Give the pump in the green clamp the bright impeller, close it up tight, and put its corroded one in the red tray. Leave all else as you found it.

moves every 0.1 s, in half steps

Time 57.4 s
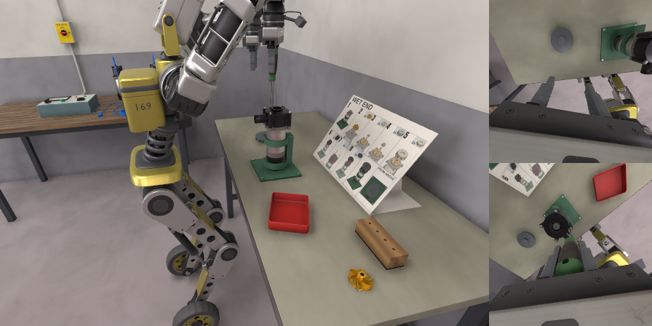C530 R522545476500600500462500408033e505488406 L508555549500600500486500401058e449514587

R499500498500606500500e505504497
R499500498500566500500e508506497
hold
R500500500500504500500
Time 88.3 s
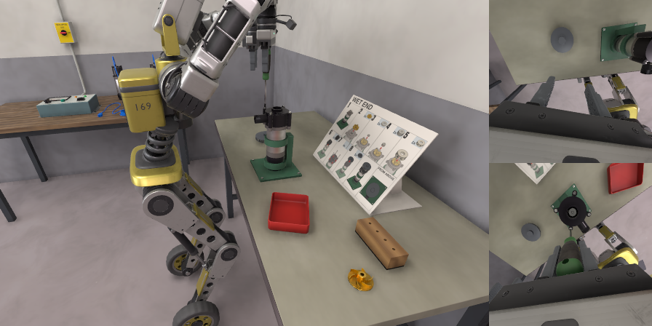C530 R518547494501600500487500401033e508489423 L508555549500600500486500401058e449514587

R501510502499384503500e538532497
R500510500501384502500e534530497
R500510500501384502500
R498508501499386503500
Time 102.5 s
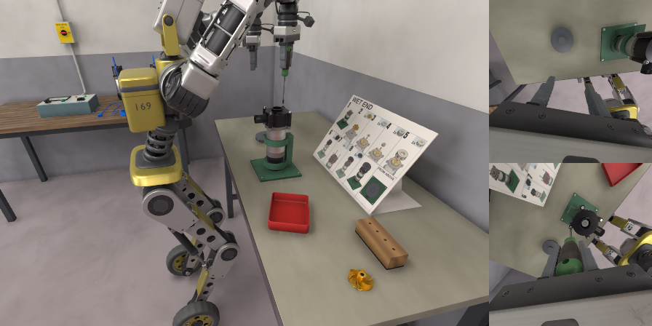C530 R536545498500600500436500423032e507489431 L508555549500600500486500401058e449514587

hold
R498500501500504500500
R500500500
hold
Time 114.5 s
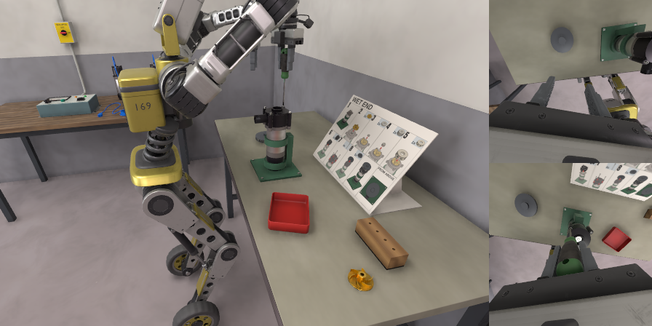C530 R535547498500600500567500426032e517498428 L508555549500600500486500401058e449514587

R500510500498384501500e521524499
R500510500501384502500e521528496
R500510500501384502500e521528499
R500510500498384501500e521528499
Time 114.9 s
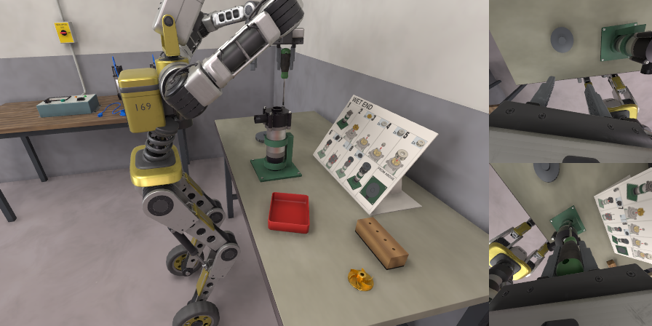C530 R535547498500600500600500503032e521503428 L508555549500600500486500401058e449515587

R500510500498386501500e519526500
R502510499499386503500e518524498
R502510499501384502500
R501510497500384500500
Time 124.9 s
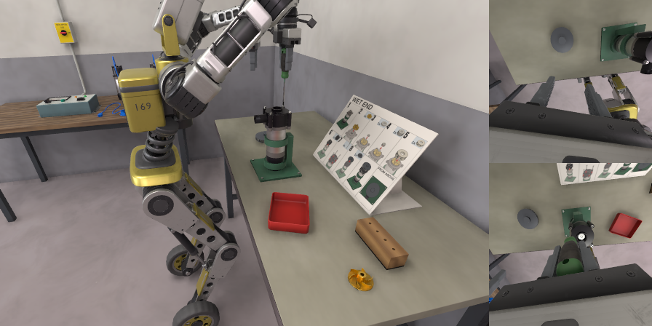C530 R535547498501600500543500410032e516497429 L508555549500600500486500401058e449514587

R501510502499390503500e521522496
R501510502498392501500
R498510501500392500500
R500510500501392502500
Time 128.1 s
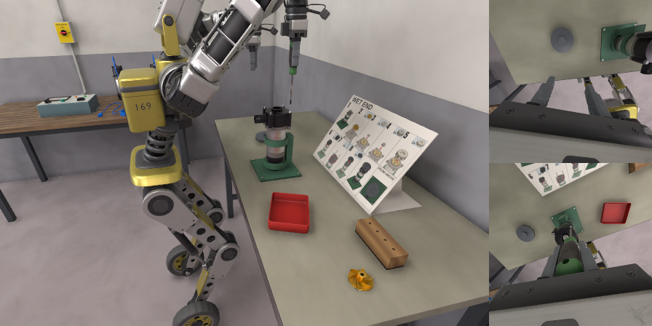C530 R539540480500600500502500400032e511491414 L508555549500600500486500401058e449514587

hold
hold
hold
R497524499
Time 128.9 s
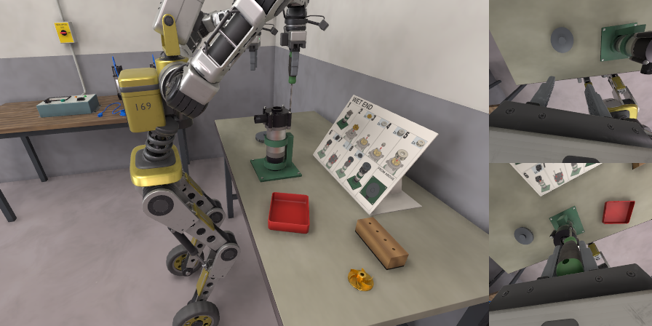C530 R539547480501600500507500400032e512493413 L508555549500600500486500401058e449514587

R500510500498416501500e518520495
R500510500499398503500e523524495
R500510500499394503500e526526493
R500510500499392503500e524526494
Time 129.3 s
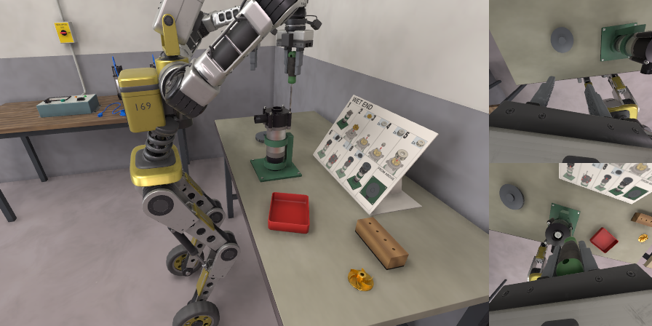C530 R539547480501600500573500431032e516497412 L508555549500600500486500401058e449514587

R500510500499394503500
R500510500499394503500
R500510500499394503500
R499510498501394502500e518524495
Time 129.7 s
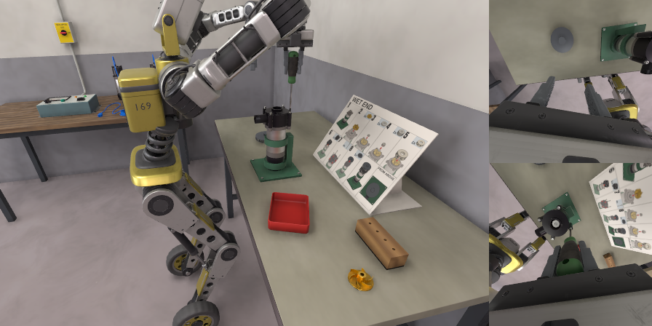C530 R539547480500600500600500503032e521502411 L508555549500600500486500401058e449514587

R499510498501394502500e517522496
R500510500498394501500e516526499
R500510500498394501500e517526501
R502510499499394503500e516526499
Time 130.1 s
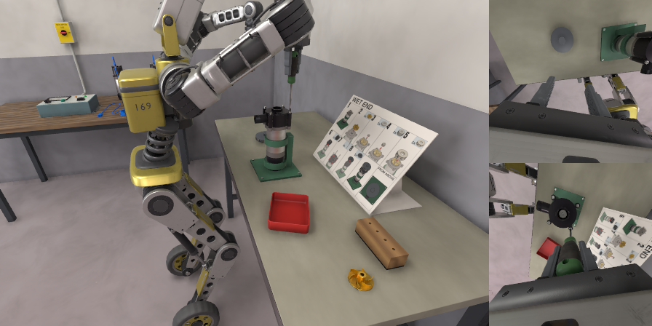C530 R539547480501600500568500573032e524507411 L508555549500600500486500401058e449514587

R502510499499396503500e516524499
R502510499500396500500e514524500
R502510499500394500500e514524500
R502510499500394500500e514524500
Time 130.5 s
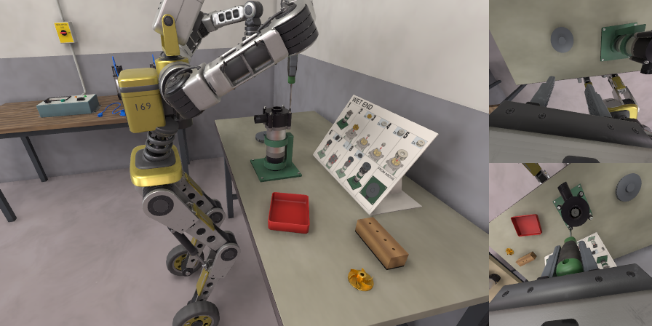C530 R539547480500600500496500600032e527511411 L508555549500600500486500401058e449514587

R502510499499394503500e507512500
R502510499498394501500e502506499
R502508499500402500500e504510500
R503496501498438501500
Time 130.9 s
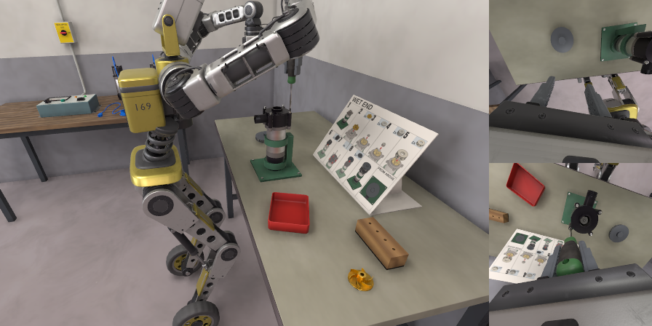C530 R539547480500600500431500572032e528513411 L508555549500600500486500401058e449514587

R503486501499486503500
R500484500500544500500e483468499
R497492499499590498500e475458495
R498498501499608498500e481468496
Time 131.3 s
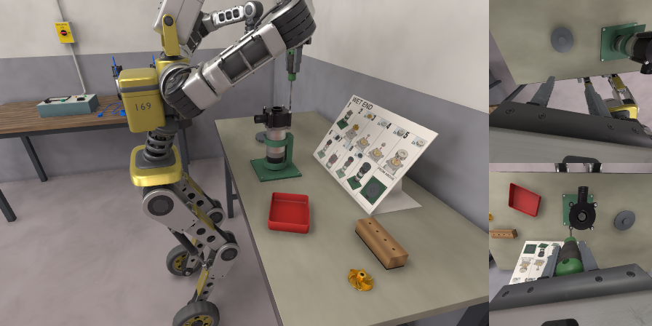C530 R539545480500600499466500594032e525508411 L508555549500600500486500401058e449514587

R499500503502612499500
R499500503502614499500
R500498500500614500500e481474500
R500498500500612500500
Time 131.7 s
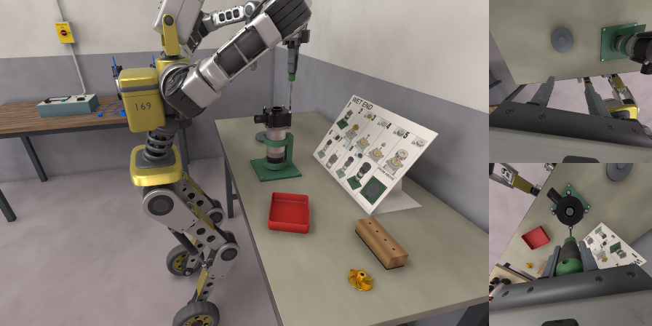C530 R539545480500600500549500587032e522503411 L509555549500600500486500401058e449514587

R500498500500614500500
R500500500500614500500e477474505
R501500502499614498500
R501498502499612498500
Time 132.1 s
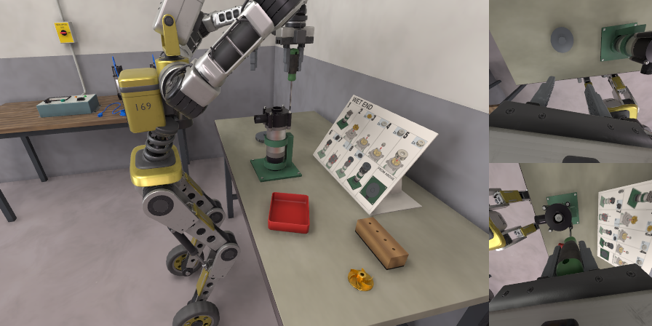C530 R539545480500600500598500519032e517498412 L508555549500600500486500401058e449514587

R502498499500612500500
R502500499502614499500
R500500500499614498500
R500498500499614498500
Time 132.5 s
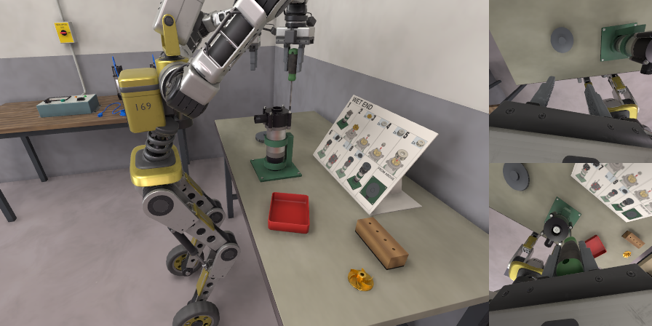C530 R539545480500600500579500438032e513493413 L509555549500600500486500401058e449514587

R502498499500614500500
R502500499500614500500e487488506
R502500499499614498500e498498501
R500500500499612498500e500500500
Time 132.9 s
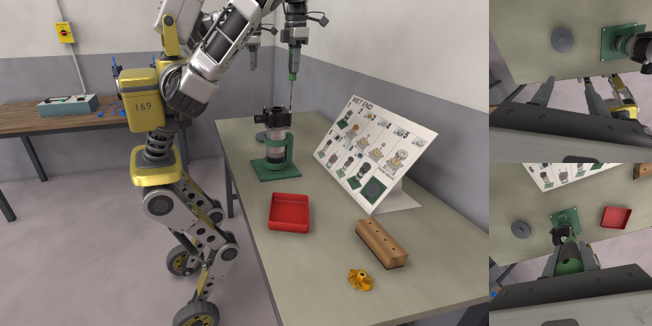C530 R539545480500600500504500400032e510490414 L509555549500600500486500401058e449514587

R499500498500612500500e499500498
R499498498500614500500e499500498
R499498498500606500500e502500499
R500500500500566500500
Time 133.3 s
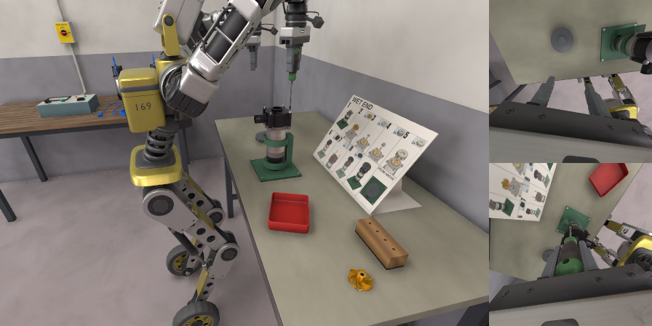C530 R539545480500600500432500427032e510490414 L509555549500600500486500401058e449514587

R500500500500524500500
hold
R500500500
R500502500
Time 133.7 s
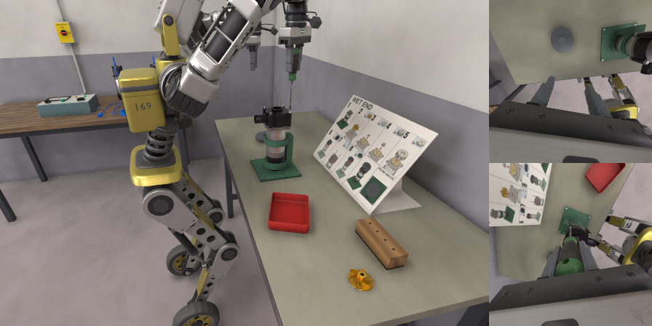C530 R539545480500600500429500430032e509490414 L509555549500600500486500401058e449514587

R500514500
R500524500500492500500
R500518500500452500500
R500510500500410500500
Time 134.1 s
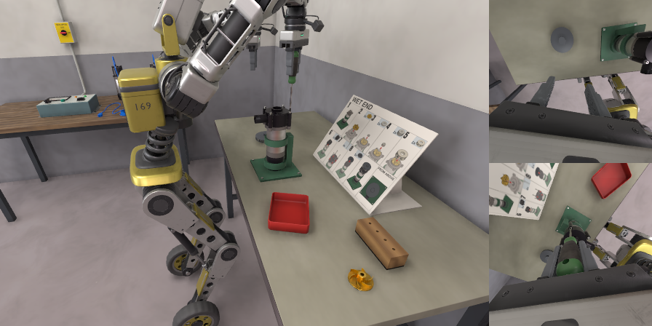C530 R539547480501600500448500415032e511492413 L508555549500600500486500401058e449514587

R503510501499390503500
R503510501499386503500
R500510500501384502500
R500510500501384502500
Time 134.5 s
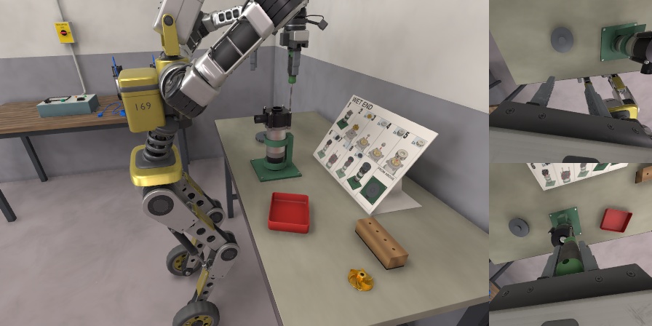C530 R539547480500600500530500405032e517498412 L508555549500600500486500401058e449514587

R501510502499384503500e521526496
R501510502499386503500e518524498
R500510500500386500500e519526497
R500510500501384502500e521528496
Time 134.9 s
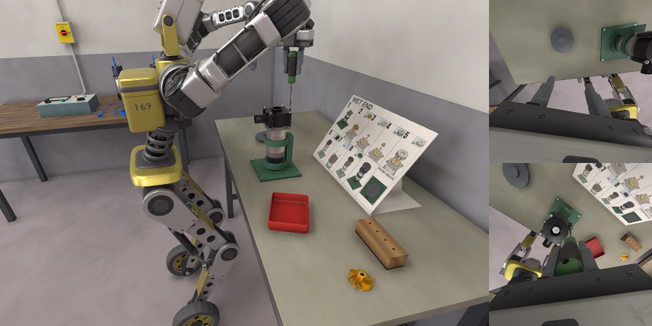C530 R539547480500600500592499461032e521503411 L508555549500600500486500401058e449514587

R500510500501384502500e521528499
R500510500501384502500e519528500
R500510500499384503500e517528501
R500508500499386503500e517528501
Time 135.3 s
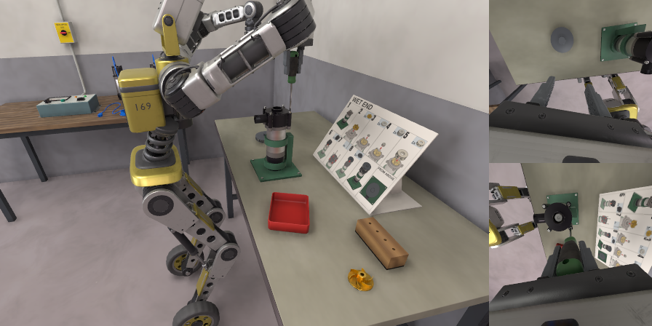C530 R539547480500600500589500545032e525508411 L508555549500600500486500401058e449514587

R500508500501386502500e517526501
R502508499501384502500e514526500
R502508499501384502500e509518499
R500508500500386500500e503508498
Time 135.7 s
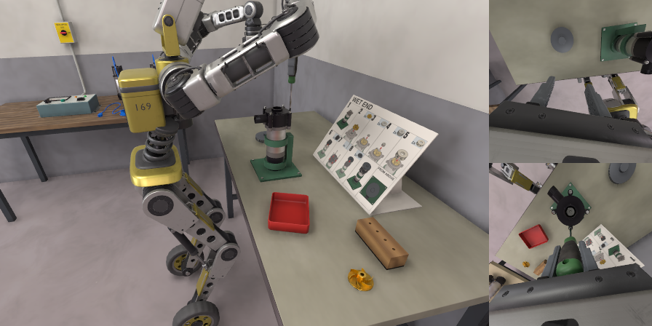C530 R539547480500600500524500597032e527512412 L508555549500600500486500401058e449515587

R500508500500386500500e502502499
R502508499499384503500e501500497
R502508499499384503500e506510498
R502506499500392500500e510518501
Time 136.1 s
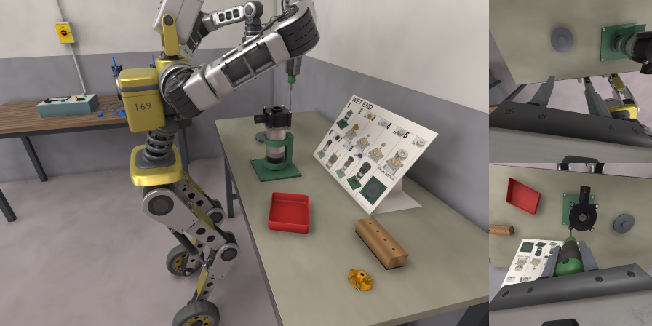C530 R539547480500600500443500582032e528512411 L508555549500600500486500401058e449514587

R500496500500432500500
R501486502498484501500e491486501
R500484500500544500500e480466499
R498492501500590500500e481466496
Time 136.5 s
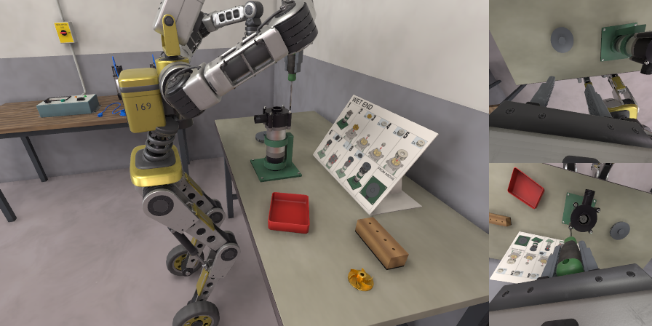C530 R539545480500600500447500585032e526510412 L508555549500600500486500401058e449514587

R500498500500608500500e483474496
R501500502500612500500
R498498501500614500500
R498498501501614497500e483474499
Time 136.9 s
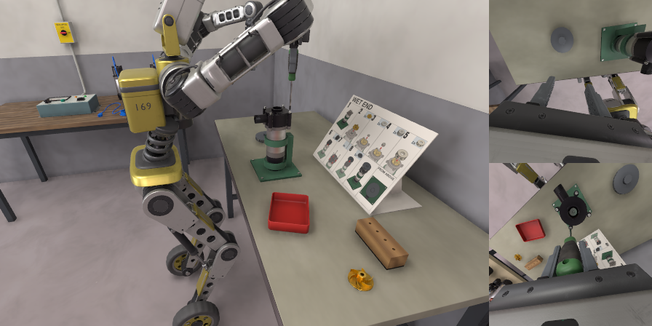C530 R539545480499600500529500596032e523505412 L509555549500600500486500401058e449514587

R500500500499614498500
R501500502500614500500
R503500501502614499500e479474501
R502498499500612500500
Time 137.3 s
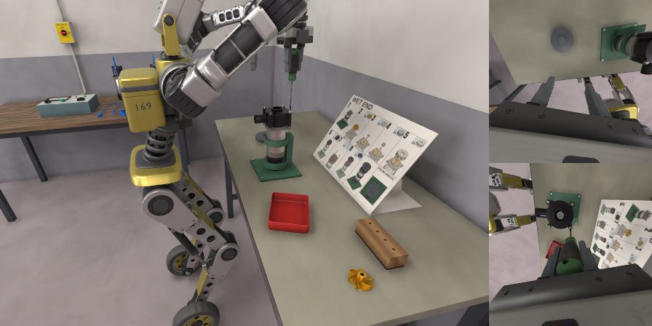C530 R539545480500600500592500540032e519500412 L509555549500600500486500401058e449514587

R500498500500612500500
R501500502499614498500
R500500500499614498500
R500498500500614500500
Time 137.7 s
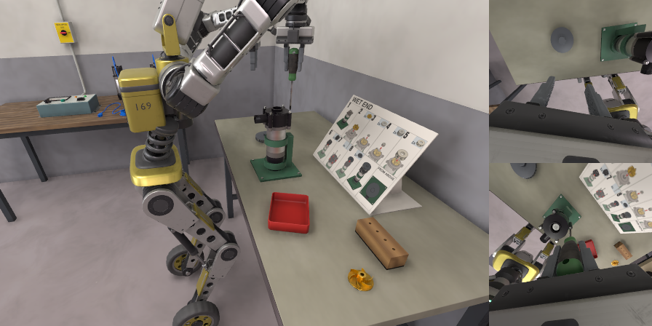C530 R539545480500600500590500456032e515495413 L509555549500600500486500401058e449514587

R500498500500614500500e472474508
R502500499499614498500
R502500499499612498500e484486505
R499500498500612500500e496496500
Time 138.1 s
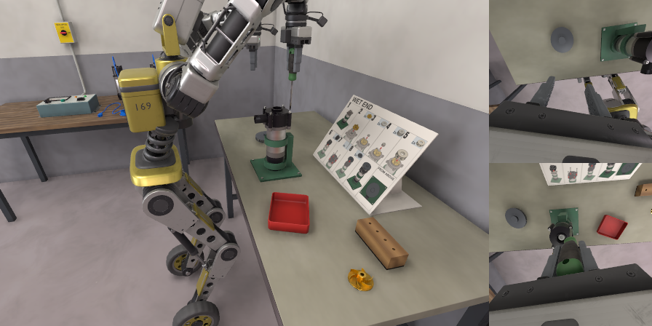C530 R539545480500600500526500403032e510491414 L508555549500600500486500401058e449514587

R501500497500614500500e496498500
R500498500499614498500e500500500
R500498500499614498500e500498500
R499500498500606500500e501500497
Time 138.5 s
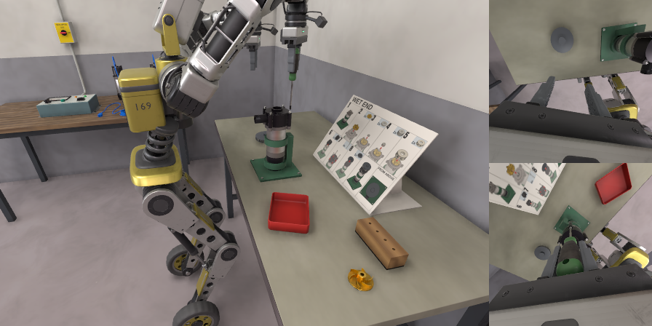C530 R539545480500600500444500417032e510490414 L509555549500600500486500401058e449514587

R499500498500566500500
hold
R501498502500504500500
hold
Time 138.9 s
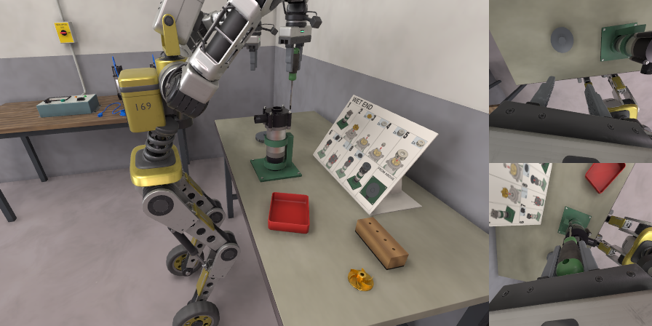C530 R539545480500600500428500430032e509490414 L508555549500600500486500401058e449514587

R500500500
R499502498
R499514498
R500524500500492500500
